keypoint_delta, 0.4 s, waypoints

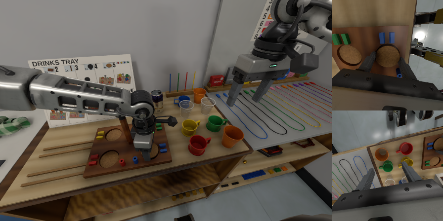R 226 202 279, 1 100 0, -98 1 -22, 76. L -63 398 238, 0 100 0, -7 0 -100, 64. Base. Head -13 41. Camera 444, 0 66 75, 100 0 0

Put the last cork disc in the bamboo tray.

L500507501500500485501501509
